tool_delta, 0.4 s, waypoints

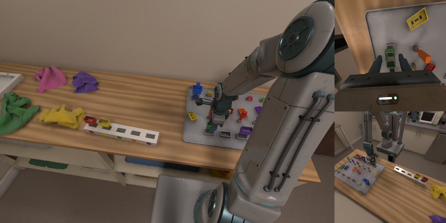R 214 630 404, -1 100 0, 15 0 99, 48. Base. Camera 1573, 0 79 61, 100 0 0

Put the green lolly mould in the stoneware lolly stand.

R500500505500500502500 B500500500
